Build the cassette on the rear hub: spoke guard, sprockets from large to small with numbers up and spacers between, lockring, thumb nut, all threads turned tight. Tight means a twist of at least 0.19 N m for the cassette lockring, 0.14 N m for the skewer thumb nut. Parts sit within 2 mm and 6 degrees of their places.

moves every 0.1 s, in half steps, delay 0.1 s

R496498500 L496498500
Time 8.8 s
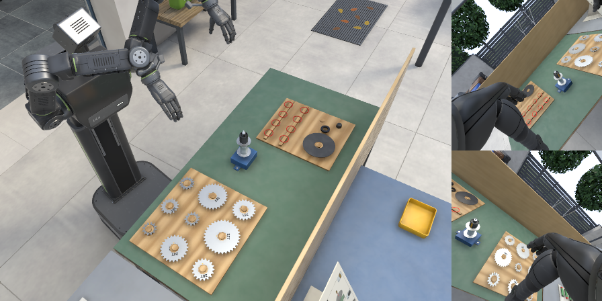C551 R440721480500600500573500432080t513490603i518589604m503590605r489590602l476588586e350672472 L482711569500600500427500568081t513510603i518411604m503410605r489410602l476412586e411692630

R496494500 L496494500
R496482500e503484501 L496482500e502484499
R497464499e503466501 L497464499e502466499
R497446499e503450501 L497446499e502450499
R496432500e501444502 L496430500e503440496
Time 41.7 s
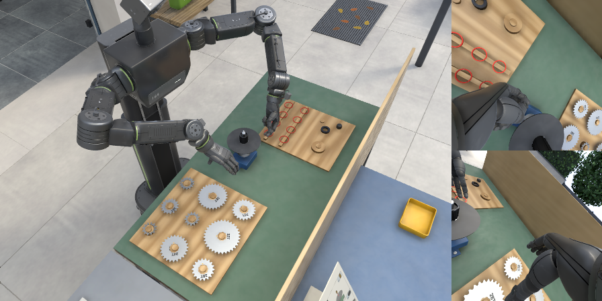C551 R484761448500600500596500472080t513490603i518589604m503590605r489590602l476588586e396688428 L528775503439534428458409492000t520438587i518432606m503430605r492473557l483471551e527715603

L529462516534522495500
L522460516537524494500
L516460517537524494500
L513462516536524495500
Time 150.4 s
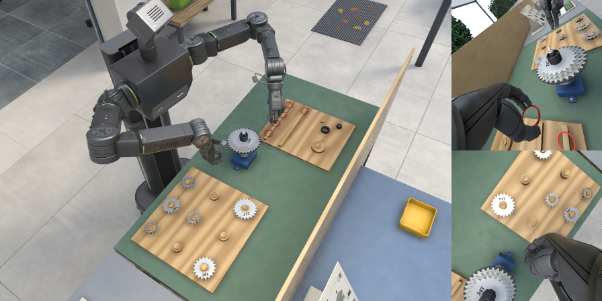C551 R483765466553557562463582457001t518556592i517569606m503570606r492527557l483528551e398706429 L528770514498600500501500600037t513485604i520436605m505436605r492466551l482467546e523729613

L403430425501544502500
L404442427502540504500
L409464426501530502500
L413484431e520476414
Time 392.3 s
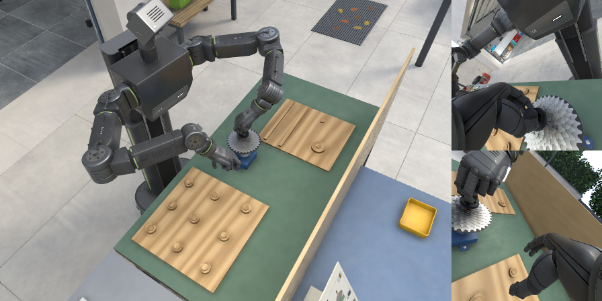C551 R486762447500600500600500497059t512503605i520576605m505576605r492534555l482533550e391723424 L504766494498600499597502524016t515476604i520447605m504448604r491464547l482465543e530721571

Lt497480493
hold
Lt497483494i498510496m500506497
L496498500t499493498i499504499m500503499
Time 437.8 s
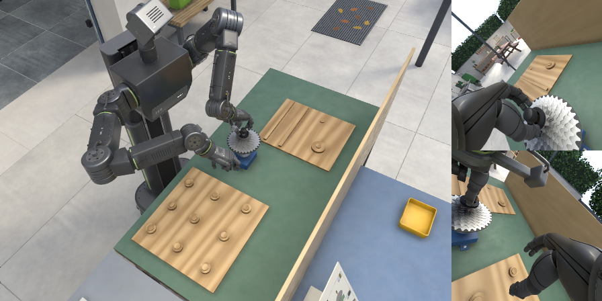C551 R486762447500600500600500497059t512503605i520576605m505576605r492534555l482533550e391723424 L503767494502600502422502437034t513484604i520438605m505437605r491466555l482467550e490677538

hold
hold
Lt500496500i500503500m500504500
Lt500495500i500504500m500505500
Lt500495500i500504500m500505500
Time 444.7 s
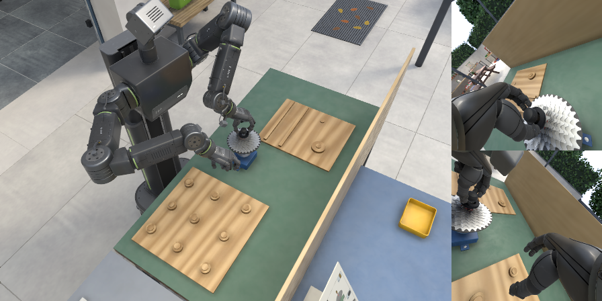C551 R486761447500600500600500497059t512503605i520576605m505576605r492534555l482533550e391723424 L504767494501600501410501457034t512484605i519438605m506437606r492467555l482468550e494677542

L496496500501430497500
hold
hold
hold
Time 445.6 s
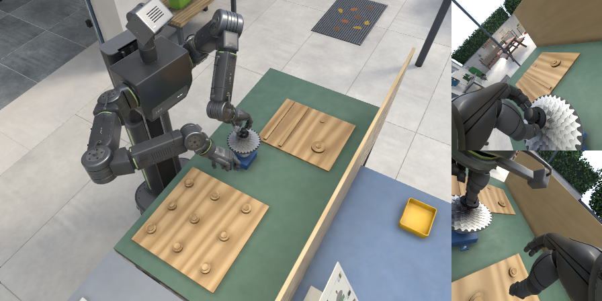C551 R486762447500600500600500497059t512503605i520576605m505576605r492534555l482533550e391723424 L503767494502600502427503432028t513481605i519440605m506441605r492467555l482468550e490678537

Lt500495500i501504500m500504500
Lt500496500i500504500m500505500
Lt500496500i500505500m500499500
Lt500498499i499501500m500501499
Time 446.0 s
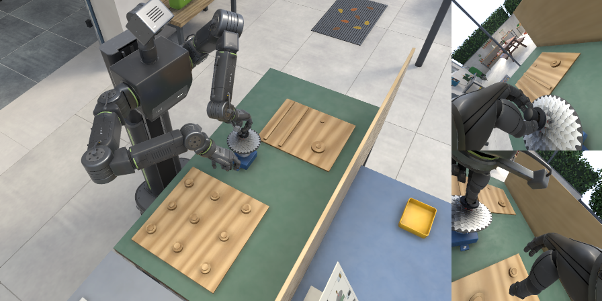C551 R486762447500600500600500497059t512503605i520576605m505576605r492534555l482533550e391723424 L503767494502600502427502432020t513476605i520444606m506444605r492467555l482468549e490678537

Lt501493498i499502499m499504499r500500499l500499499
Lt501492498i499503499m499505499r500500497l501500498
L499500503500502500500l501500498
L499500503500536500500t501492498i500505499m500505498r500500497l501500498
L499500503500580500500l500500498e503476535
L500498504500618500500t501491498r500500498l500500498e520474562
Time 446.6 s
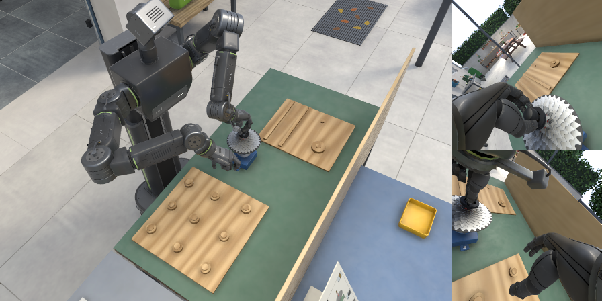C551 R486762447500600500600500497059t512503605i520576605m505576605r492534555l482533550e391723424 L503767494502600502421502438018t513475604i520444605m505445605r492467552l483467547e490677539

L499498503500638500500t501490498i499505499r500500498l500500498e555488586
L499498503500646500500t501489497m500505499r500500498e588510605
L496500502500650500500t501488496m500505498r500500498l500499498e613538623
L496500502498650501500i499505498r500499498e637580642
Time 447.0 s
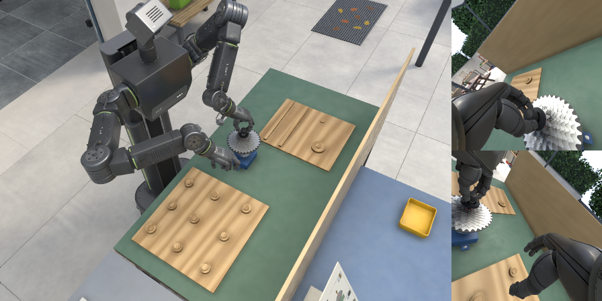C551 R486761447500600500600500497059t512503605i520576605m505576605r492534555l482533550e391723424 L503767494502600500402502518018t512476604i520445605m505446605r492467549l482467544e501677554

L496498502498650501500e639614655
L498498501498648501500t501489497i500506498l500499499e619626654
L498498501497648499500e589626641
L499498503497642499500r499499499
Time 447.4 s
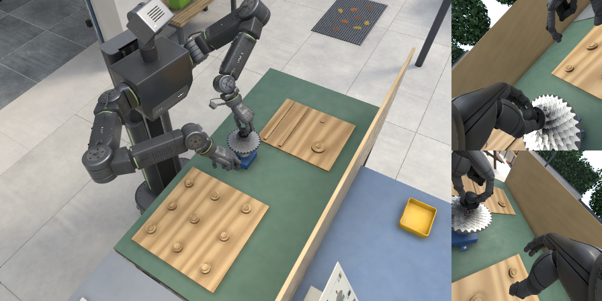C551 R486762447500600500600500497059t512503605i520576605m505576605r492534555l482533550e391723424 L503767494500600500437500578018t512475604i520445605m505445605r492466548l482466543e521694577

L498498501497636499500
L498498501496630500500
L499498498496626500500e523560522
L499496498494626501500
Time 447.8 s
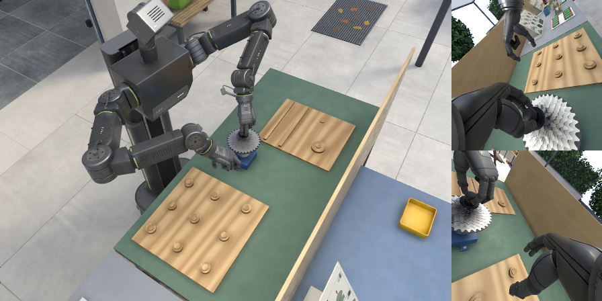C551 R486762447500600500600500497059t512503605i520576605m505576605r492534555l482533550e391723424 L503767495501600501507499600017t511475604i520445605m505445605r491465547l482465543e525705588

L499496498496632502500
L497498499497640504500e525570437
L495498498497648504500
L495496498498644505500e510542395
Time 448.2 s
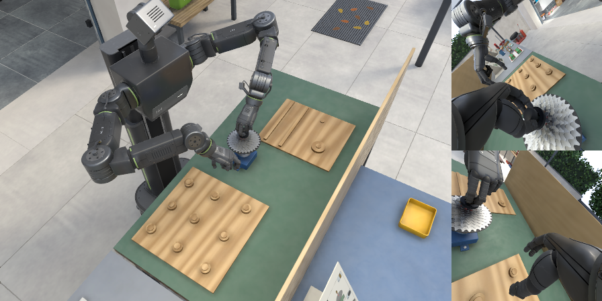C551 R486761447500600500600500497059t512503605i520576605m505576605r492534555l482533550e391723424 L504767495501600500570499571017t513475604i520445605m505446605r491465547l482465543e529715581

L493496499498608505500
hold
hold
hold
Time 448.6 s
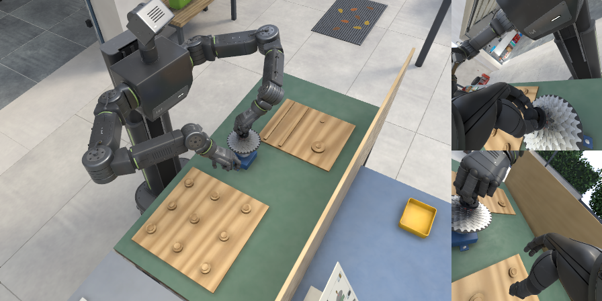C551 R486762447500600500600500497059t512503605i520576605m505576605r492534555l482533550e391723424 L504767494498600499597502524018t513476604i520445605m505446605r491465547l482465543e530719571

hold
hold
Lt500490497i499503499m500503499r500499500
Lt500497500i500501500m500501500
Lt500501500i500499500m500499500r500501500
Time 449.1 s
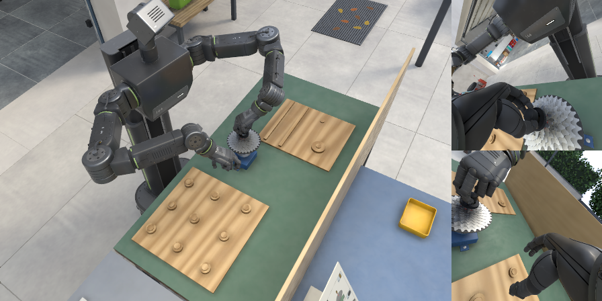C551 R486762447500600500600500497059t512503605i520576605m505576605r492534555l482533550e391722424 L504767494498600499598503522019t513477605i520445605m505446605r491464547l482465543e530719570

Lt500501500i500499500m500498500r500501500
Lt500501500i500498500m500498500
Lt500501500i500497500m500497500
Lt500504499i500494500m500494500r500500501l500500501
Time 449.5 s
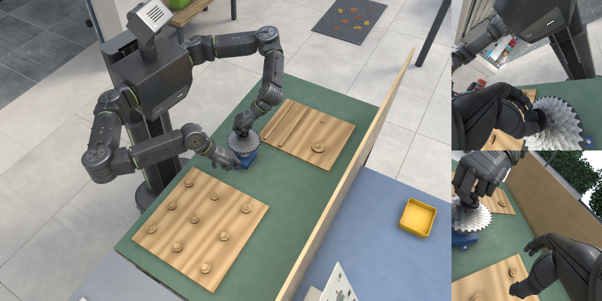C551 R486761447500600500600500497059t512503605i520576605m505576605r492534555l482533550e391723424 L503767494498600500598502522024t513480605i520443605m505444605r491465547l482465543e530719570

Lt500505499m500494500l501502502
Lr500501505l500501504
Lt500501500i500498500r500501504l500501503
L499500503500494500500
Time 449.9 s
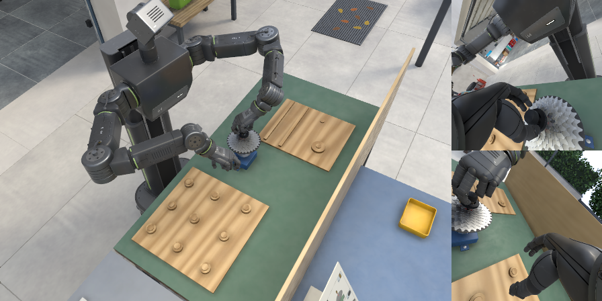C551 R486762447500600500600500497059t512503605i520576605m505576605r492534555l482533550e391723424 L503767494498600500598502522034t513485604i520438605m505438605r492466552l482467546e530719570

L499500503499456498500r500500502l500500503
L499500503499410498500e498480569
L499498503499376498500r500500502
L497496504498360501500r500500502e484446588
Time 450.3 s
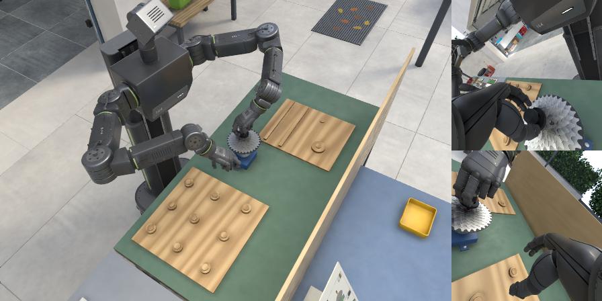C551 R486762447500600500600500497059t512503605i520576605m505576605r492534555l482533550e391723424 L504767494500600500583500555034t513484604i520438605m505438605r492466554l482467549e530716578

L497496504496362502500l501500501
L496494500495370503500
L494494501495376503500e468422521
L494496501496378500500e482452500
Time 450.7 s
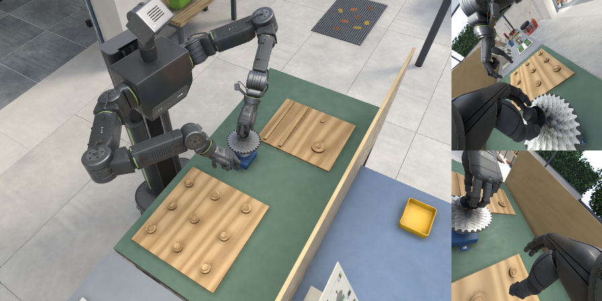C551 R486761447500600500600500497059t512503605i520576605m505576605r492534555l482533550e391723424 L504767495501600500525500597034t513484604i520438605m505438605r492466555l482467550e526705587

L494496501496374500500
L496494497495366498500
L500492496494358497500
L499494494494352497500e465436380
